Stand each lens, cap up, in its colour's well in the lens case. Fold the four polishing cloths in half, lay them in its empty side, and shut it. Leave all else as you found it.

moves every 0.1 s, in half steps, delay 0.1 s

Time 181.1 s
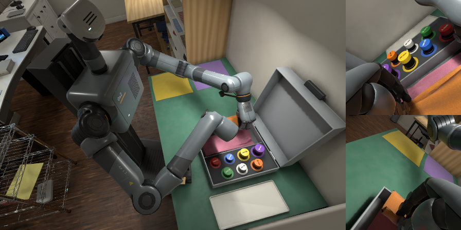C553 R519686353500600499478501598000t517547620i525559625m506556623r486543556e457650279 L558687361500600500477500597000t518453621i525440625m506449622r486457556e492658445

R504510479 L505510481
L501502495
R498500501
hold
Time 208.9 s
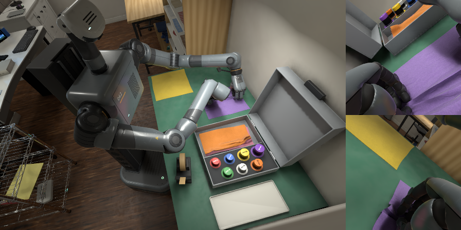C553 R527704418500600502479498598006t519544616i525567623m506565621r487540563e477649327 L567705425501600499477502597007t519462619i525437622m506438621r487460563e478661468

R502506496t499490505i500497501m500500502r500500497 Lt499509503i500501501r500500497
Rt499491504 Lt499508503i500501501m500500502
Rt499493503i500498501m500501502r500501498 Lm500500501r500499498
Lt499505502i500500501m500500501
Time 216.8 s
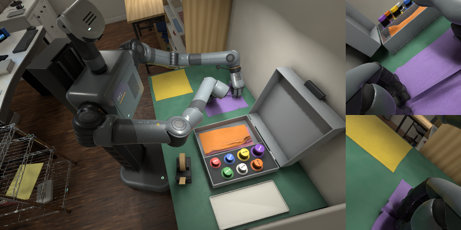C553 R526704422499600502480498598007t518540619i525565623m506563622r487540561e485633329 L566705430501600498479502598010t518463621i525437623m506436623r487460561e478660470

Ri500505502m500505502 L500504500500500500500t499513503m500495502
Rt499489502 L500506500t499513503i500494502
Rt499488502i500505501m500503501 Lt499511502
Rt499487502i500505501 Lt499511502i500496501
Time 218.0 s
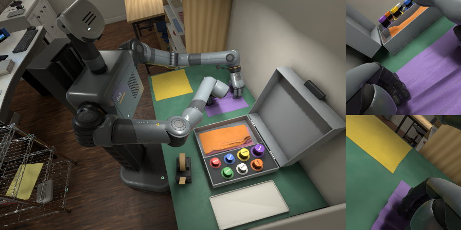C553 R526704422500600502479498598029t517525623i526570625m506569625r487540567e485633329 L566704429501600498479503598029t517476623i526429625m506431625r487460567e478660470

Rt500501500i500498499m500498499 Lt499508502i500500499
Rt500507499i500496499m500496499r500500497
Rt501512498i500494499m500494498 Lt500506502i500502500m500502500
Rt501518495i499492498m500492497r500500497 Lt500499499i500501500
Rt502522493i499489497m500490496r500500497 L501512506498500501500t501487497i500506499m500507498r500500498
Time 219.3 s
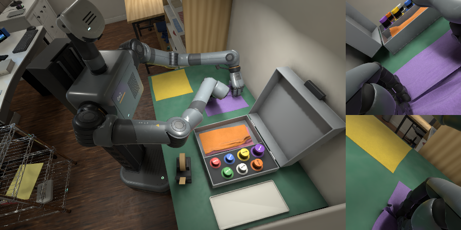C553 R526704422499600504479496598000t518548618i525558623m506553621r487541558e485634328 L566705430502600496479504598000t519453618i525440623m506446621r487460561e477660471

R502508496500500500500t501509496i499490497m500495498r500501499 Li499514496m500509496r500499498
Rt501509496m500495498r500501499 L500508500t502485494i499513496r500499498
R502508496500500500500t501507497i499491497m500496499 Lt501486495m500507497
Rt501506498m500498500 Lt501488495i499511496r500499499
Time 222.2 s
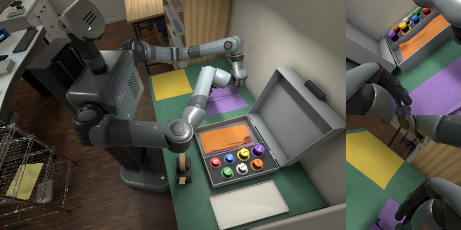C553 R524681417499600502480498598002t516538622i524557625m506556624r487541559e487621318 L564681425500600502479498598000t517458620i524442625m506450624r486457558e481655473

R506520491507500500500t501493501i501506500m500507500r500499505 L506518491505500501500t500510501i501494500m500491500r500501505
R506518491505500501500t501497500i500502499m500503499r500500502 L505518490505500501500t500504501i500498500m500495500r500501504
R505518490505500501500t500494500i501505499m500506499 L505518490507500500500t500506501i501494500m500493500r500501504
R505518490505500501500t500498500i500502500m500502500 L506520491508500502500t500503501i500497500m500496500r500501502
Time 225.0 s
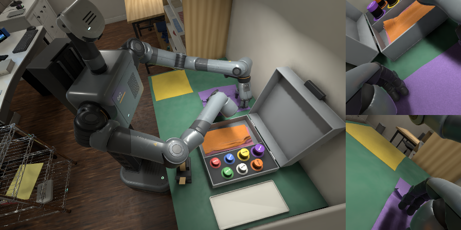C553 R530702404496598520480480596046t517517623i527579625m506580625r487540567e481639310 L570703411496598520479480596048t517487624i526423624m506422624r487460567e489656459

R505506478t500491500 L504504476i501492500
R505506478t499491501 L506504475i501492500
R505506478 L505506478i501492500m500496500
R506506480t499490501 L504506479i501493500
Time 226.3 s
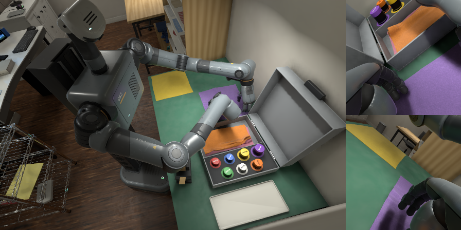C553 R532700399496598518480482596051t516511624i526578625m506579625r487540567e481637306 L572701405496598518480482596049t517485624i527420625m506420625r487460567e491655456

R488490547486502497500t501505500i500495500m500495500 L489490548485502498500t500496500i499506500m500505500
R490494546486502497500t500505500i499495500m500495500 L491492547485502498500t500496500i499506500m500506500
R492500537489502497500t500505500m500496500 L492498537485502498500t500496500i499506500m500505500
R494504529492502498500t500505500i500496500m500495500 L494504532487502498500t500496500i500505500m500506500
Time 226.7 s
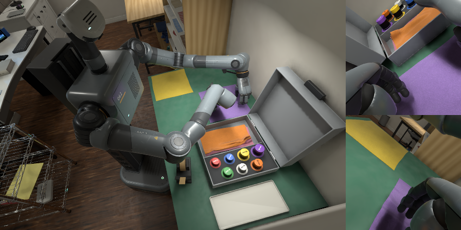C553 R529698408498600508481492598038t517518624i526572625m506573625r487540567e484633313 L569698415499600506481493598037t517480624i526427625m506427625r487460567e486657463

R493506527495504499500t500505500 L493506527487502498500t500496500
R495506526495504499500t500505500m500498500 L495508526489502497500i500503499m500502499
R496514516t500506499i500496499m500497499r500500499 L497516518t501491498i500505499m500505498r500500498
R499522505t500502500i500499500m500500499r500501500 L497522507498500501500t500499500i500501500m500501500r500499500
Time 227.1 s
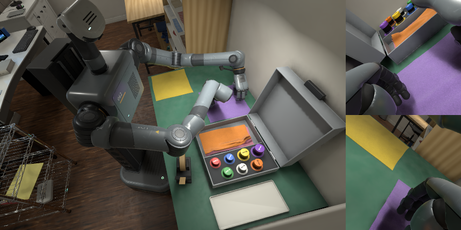C553 R528700413499600503483496598030t517523624i526569625m506569625r487540567e485632319 L568700420501600498483502598029t517477624i526431625m506431625r487460567e482658467

R502520499499500498500m500501500r500501500 L499518498i500499500m500499500r500500501
R499512498r500500501 L501514497r500500501
R498508501i500501500m500501501 L500510500t500501500
R500508500 L500508500
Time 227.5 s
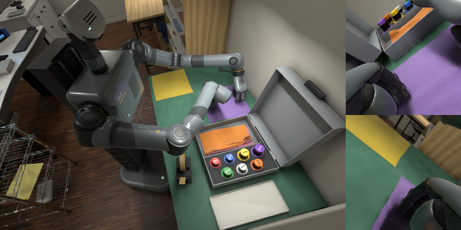C553 R528704414500600502483498599027t517525624i525568625m506569624r487541567e485633321 L568704421500600497483503598027t517475624i525432624m506431624r487460567e481659467

R499508498e501498502 L500508500
hold
hold
R500508500
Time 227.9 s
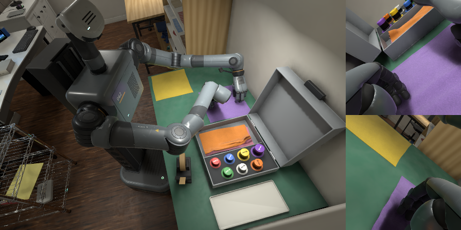C553 R528704414500600502483498599028t516525624i525569625m506569625r487540567e485633321 L568704421501600498483502598027t517475623i525432624m506431624r487460567e481659467

Rt501501500
hold
Rt501503500i500498500m500497500 Lt500499500i500502500m500502500
Rt501507499i500497500m500497499r500500499 Lt500496500i500501500
Rt501514497i500494499m500494498r500500497 Lt501486497i500506499m500506498r500500497
Rt502524493i499490497m500490496 L500508500497500499500t503475492i499511497m500510496
R500506500504500502500t504531489i499487496m500487495r500500497 Lt504468487i499515495m500514494r500500497
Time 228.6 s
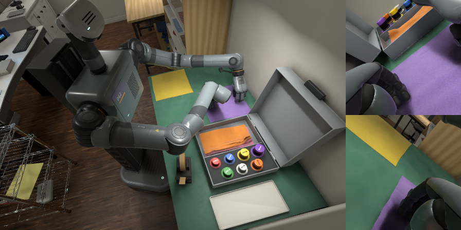C553 R528704414500600502483498599024t516526624i525566624m506566624r487540566e485633321 L568704421501600498483502598023t517473623i525433624m506434624r487460566e481659467

Rt504526489i499488496m500489496r500500497 Lt503475489i499512496m500511496r500500497
Rt502515493i499491497m500492497r500500497 Lt502486494i499510497m500507498r500500497
R500502500t502511495i499490497r500500497 L500504500498500501500i499511497m500504500r500500497
Rt501509497i499491498m500496500r500500497 Lt502491497r500500497
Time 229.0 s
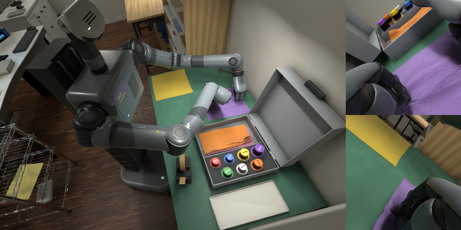C553 R528704414499600503483496599000t518548617i525559623m506555620r487540562e484633321 L568705421501600497483504598000t518450616i525440623m506446619r487460562e481660467

Rt501506498i499492498m500498500 Lt502493498i499510497m500503500
Rt500502500i500494499m500499501r500501497 Lt501497500i499508498m500501501r500499497
Rt500499501i500496499m500501501 Lt501502502i500505499m500499502
Rt500496503i500498500m500502502r500501498 Lt500505503i500504500m500497502r500499498
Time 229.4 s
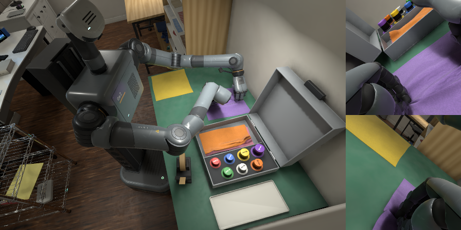C553 R528704414499600504483496598000t518547619i525558623m506554621r487541559e484633321 L568705421501600496483504598000t518451618i525441623m506447620r487459559e481659466

Rt499494503i500499500m500502502r500501499 L500506500t500506503i500503500m500497502r500499499
R501504497500500500500t499493503m500502501 Lt499507503i500501500m500497502r500499499
Rm500502501r500500501 Lt499505502r500499501
Rt500496502i500500501r500499503 Lt500504501i500499500m500498501r500500502
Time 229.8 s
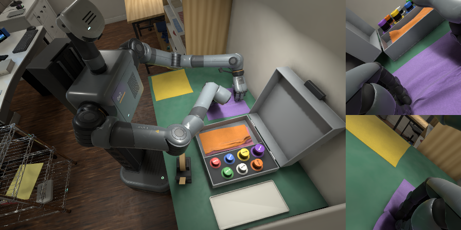C553 R528704414499600504483496598000t517543621i524557624m506556623r487542557e484633321 L568704421501600496482504598000t517457621i524443624m506445623r487458557e481659467

Rr500499504 Lt500504502m500498501r500501504
R502500499t500496501i500501500 L500500500t500504501
R502492499t500494501i500503500m500502501r500500504 L500492500t500506502i500497501m500496501r500501504
R500486500t499491501i500505500m500505501r500499505 L500486500502502499500t500510501i501494501m500493501r500501505
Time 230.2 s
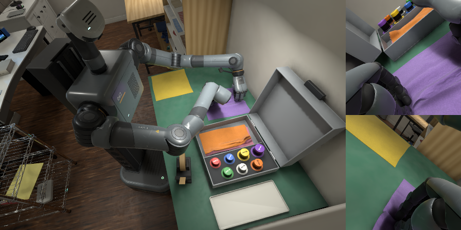C553 R528704414499600504483496598001t517540623i524558624m506557624r487541561e484633320 L568704421500600496483504598001t517460622i524443624m506443624r487459561e481659467

R498484501t499490501i501507501m500507501r500499505 L500484500502502499500t500510501i501493501m500493501r500501505
R498488501500502500500t500493500i500505500m500505500 L499488498r500501504
R501490502t500494500i501505500m500506500 L501490497500502500500t500506500i500495500m500495500r500500502
R499492503500502500500m500503500 L501492497
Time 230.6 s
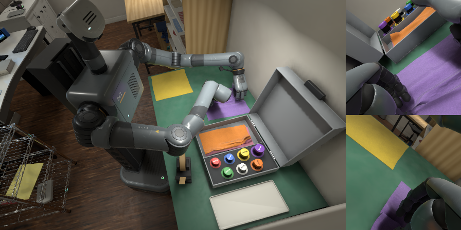C553 R528701414499600504484496599018t517530623i525564625m506564625r487540566e485632319 L568701421501600497484504599018t517471624i525435625m506436625r487460566e481659467

R499494503497502499500t500495500i500504500m500505500 L501496497501502502500t500504500i500496500m500496500
R499498503497502499500t500495500i500504500m500504500 L501498495t500504500i500496500m500496500
R499498505i500504500m500504500 L500496493502502499500t500504500i500496500m500496500
R498498504500502500500t500497500 L500498496502502499500
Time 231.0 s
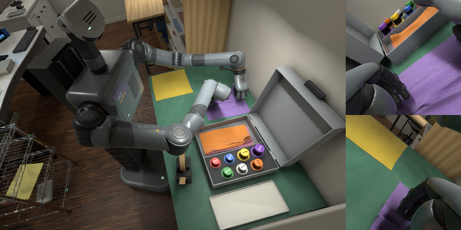C553 R528700415500600503485497599028t517525623i526569624m506569625r487540566e485631320 L568700420500600497485503599028t517475623i526431625m506431625r487460567e482658466

L501500497500502500500
R500500500
L500500500
hold
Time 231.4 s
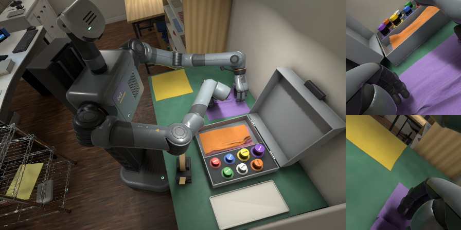C553 R528700415500600503486497599032t517523623i526571625m506571625r487540566e485631320 L569700419500600497486503599032t517477623i526429625m506429625r487460567e483658466

R500506500t500499500i500501500m500501500 L498504501t500502500i500499500m500499500
R499516498 L498514501
R499520498i500501500 L501518502t500501500
R500516500 L501516502
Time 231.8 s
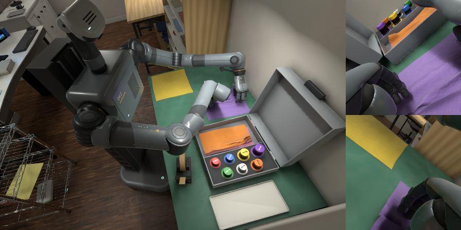C553 R528702415499600502486497599033t517522623i526571625m506572625r487540566e485632320 L568702420500600497486503599034t517478623i526428625m506428625r487460567e483658466

R500510500 L500510500
R500508500 L497510499
R500508500 L499508498
hold
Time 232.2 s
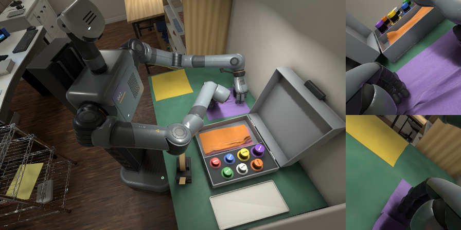C553 R528704415500600503486497599034t517522623i526572625m506572625r487540566e485633321 L568704420501600497486503599034t516479623i526428625m506428625r487460567e482659466

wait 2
Rt500502501i500498500m500498500 L500508500t500497500i500502500m500502500
Rt501506500i500497500m500497499 Lt501493499i500503499m500503499r500500499
Rt501514498i499493499m500493498r500500498 Lt501485497i499508499m500507498r500500497
Rt502525493i499488497m500488496r500500497 L500508500t503473493i499512497m500512496
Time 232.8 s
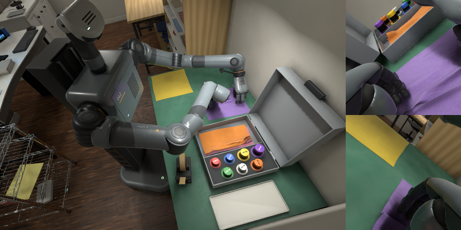C553 R528704415500600502486498599033t516522624i526571625m506571625r487540566e485633321 L568704419501600498486502599034t516479623i526429625m506429625r487460567e483659465

Rt503530490i499486496m500486495 Lt504468489i499514496m500513495r500500497
Rr500500497 Lt503475491i499513496m500512496r500500497
Rt501510497i499493499m500494499r500500497 Lt501489496
R499502498t501505499 Li499509498m500505499r500500497
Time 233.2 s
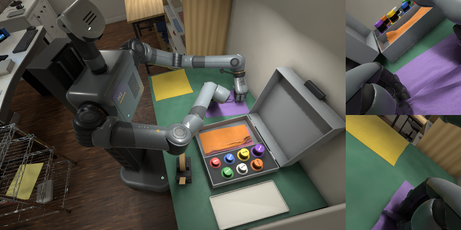C553 R528704415500600502486498599000t518545618i525560622m506558620r487540563e484633321 L569705419500600497486503599000t519454617i525439622m506442620r487460563e483659465

R499502498503500501500t501507498m500496500r500500497 L499504503498500501500t501492497i499510498m500506499r500500497
Rt501507498i499493498m500495499 Lt501493498
Rt500505498i499493498r500501497 Lt501491497i499511497r500499497
R500504500500500500500t500505499m500496499 L499506503499500498500t501491497m500506498
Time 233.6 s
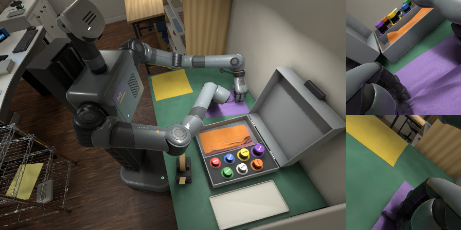C553 R528704415499600504486496599000t518545619i525559623m506557622r487540560e484634320 L568705419500600496486504599000t518455618i525440623m506443621r487460559e482659465

Rt501508497i499492498m500494498r500501498 Lt501488495i499512496m500508497
R499506498503500501500t501513495i499489497m500492497r500501499 L499506503498500501500t501487495i499513496r500499499
Rr500501499 Lm500508497
Rt501513495r500501499 Lt501488495r500499499
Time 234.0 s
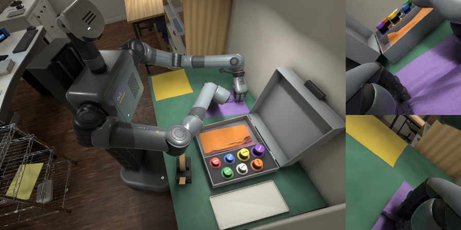C553 R528704415500600505487495599000t518544620i525558623m506556622r487541558e484634320 L568704419501600495486505599000t518455619i525440624m506444622r487459557e482659465

R500506500t501511496i499490497r500501499 L499508503500500500500t501489496i499512496
Rt501508497i499492497m500494498 Lt501491497i499511497m500506498
Rt500506498i499493498m500495499 Lt500493498i499510497m500505498
Rt500505499m500496499 L501508502t500494498i499509497m500505498
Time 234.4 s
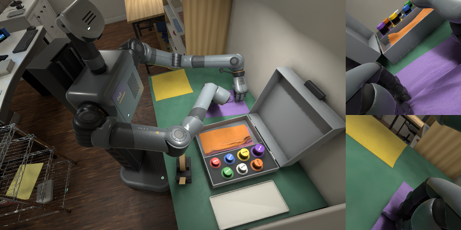C553 R528704415499600506487494599000t518544620i525558624m506555623r486543556e484634320 L568704419501600494486506599000t518455620i525440625m506444623r486457556e482659465

Rt500503499i500495498m500497499 Lt500496499m500504499
Rt500503500i500495499m500498499 L499506503t500498499i499507498m500503499
R500500500496502500500t499500500i500497499m500499499r500499502 L501500502503502501500t499500500i500506498m500502499r500501502
R500492500495504499500t499493502i500501500m500504501r500499505e508478498 L501492502505504501500t499507502i500501500m500497501r500501505
R500490500492504498500t499489502i500504500m500507501r500498509e508476502 L500490500510504501500t499512503i500496500m500493501r500504507
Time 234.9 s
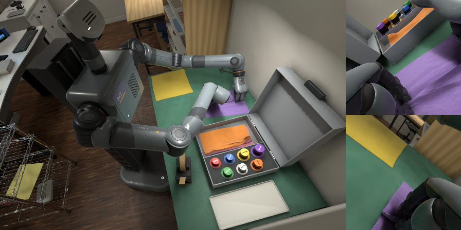C553 R528704415499600504488496599000t518542621i524558624m506555623r487542557e484634320 L569704419501600495487505599000t518457621i525442625m506445623r487458557e482659465

R499490503490504499500t499490502r500499508 L500490496512504500500i500496500m500494501r500501509
R498492504490504499500t500491502i501506501m500507501 L500490493510504501500t500511501i501492500m500492500r500500506
R500494504490504499500t500495501 L501494495511504503500m500495500
R501496506487504498500 L501498495513506502500r500500501
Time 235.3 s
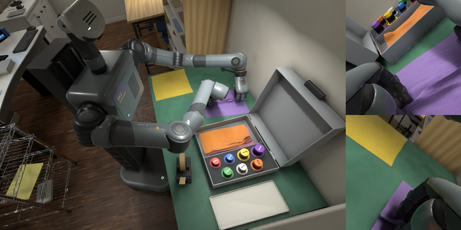C553 R528702416500600497491503600015t517531624i525563625m506563625r487541566e486630321 L568702419500600503490497599017t517470623i525436624m506437624r487460566e484657465

R499498505487504498500i500501500r500499501 L500498493512506500500
R499498505488504500500 L499498491510504501500
R499500505490504499500 L499498491510504501500
R499504503 L500504493
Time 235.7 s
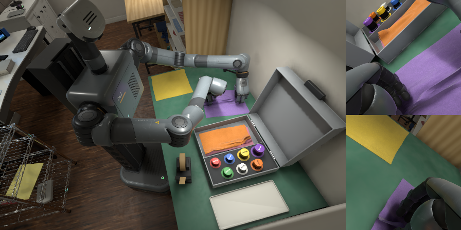C553 R528701417500599488494512599019t517530624i525564625m506565625r487540567e486627325 L569702418499599512494488599022t517472623i525434624m506434624r487460567e487656463

R500510500 L501510497
R500512500 L500512500
R500510500500500500500 L500510500
L500506500
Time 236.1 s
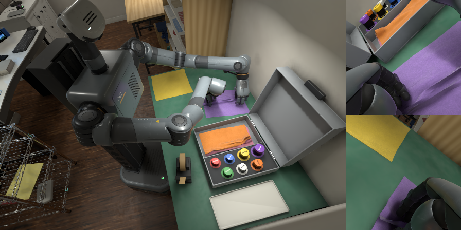C553 R528703417501599486495514599018t517530624i525564625m506565625r487540567e486627327 L569704417499599513495487599022t517472623i525434624m506434624r487460567e488656462

hold
Ri500501500
hold
Ri500502500 Li500499501
R500504500
R500506500 L499506503
Ri500502501
R500506493 L500508507
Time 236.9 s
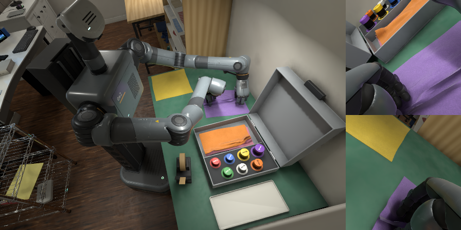C553 R528703417501599487495513599018t517529624i525564624m506564624r487540567e486627327 L569704417499599513495487599021t517473623i525435625m506434624r487460567e488656462

R502506487 L498508513
R501506486i500502501 L499508517503500501500i500498500
R500508484 L499508517
R501508483i500498500 L499510517
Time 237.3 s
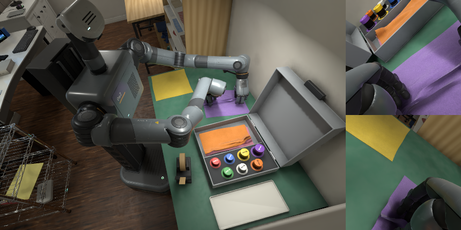C553 R528703415501599487495513599021t517529624i525568626m506565625r487540567e486627326 L569703418500599513495487599024t517473623i526430625m506434624r487460567e487656463

R501510483i500495499 L499510517i500505499
Ri499493499 Li499507499
R501510490i499492498 L499510510i499508499
Ri499491498 Li499508499
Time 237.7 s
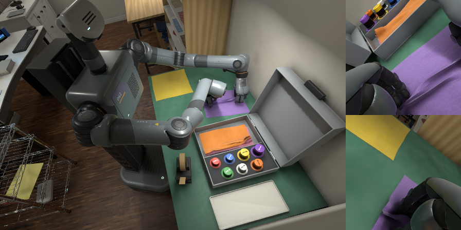C553 R528703414501599488495512599022t517529624i526570626m506565625r487540567e486627323 L569703420500599513495487599024t517473623i526429625m506434624r487460567e487655464

Ri499491498 Li499508499
Li499508499
Ri499494499
hold
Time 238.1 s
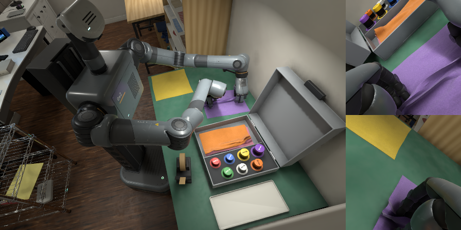C553 R528703413501599487495513599019t517529624i525564625m506565625r487540567e486627323 L568703420500599513495487599022t517473623i525434625m506434624r487460567e487655464

R502506496i500497499
Ri500499499 Li500503499
Ri500500499 Li500502499
R502504499t500503499i500501500m500499499 L501506502500500500500
R502504503504502502500t501507498i500499500m500497499r500500498 L501504497496500500500t500495499i500503499m500502499r500500499
R500502504508502502500t501513496i500496499m500494498r500500497 L500504496493500500500t500499500i500500501m500501500r500499500
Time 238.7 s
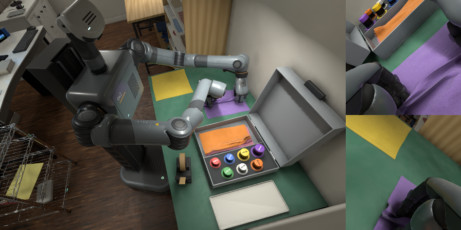C553 R528703413501599487495513599017t517529624i525561623m506565624r487540567e486627323 L568704421499599513495487599021t517473623i525437624m506434624r487460567e487655464

R499502505507500500500t502520493i499492498m500492497 L501504495493500500500t500497499i500499500r500499500
R499504505507500500500t503527489i499488496m500488495r500500497 L501502495493500500500t501488497i500503499m500505499r500500498
R502502503507500500500t503521490r500500497 L501504495493500500500t502476492i499509497m500511496r500500497
R500502500507500500500t503520491i499489496m500492497r500500497 L501504497493500500500t503471488i499513495m500513494
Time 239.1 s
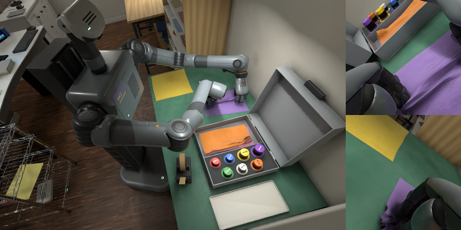C553 R528704415500600492495508600000t517543620i524557623m506556621r487540564e486629322 L569704419500600508495492600013t517468622i525440623m506437624r487459566e486656464

R500502500i499488496r500500497e500502496 L500502500495500499500i499512496m500511495r500500497
R500502500504500500500t504520490i499487495m500492496r500500497e501500497 Lm500508497r500500497
R498502501504500500500t504521490i499486495m500491496e499502494 L500500500496500500500t503482492i499512496
R500500500504500500500t504522489i499485495m500490496r500501498e500504496 L500500500496500500500t503481491i499513495m500508497r500500497
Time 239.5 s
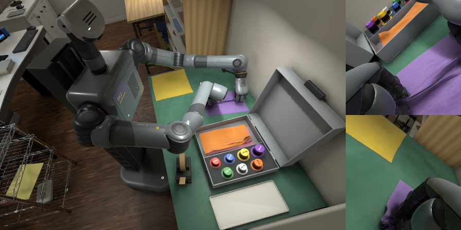C553 R528704415500600496495504600000t517544620i524557623m506555621r487540560e486630321 L569704419500600504495496600000t517456619i524443623m506445621r487459562e486657464

Rr500501498e501500497 Lt503480491i499514495m500509496
Ri499484494 Li499515495m500510496r500499497
R500502500t504524488m500490495r500501499
Lt504479490i499516494m500510496r500499498
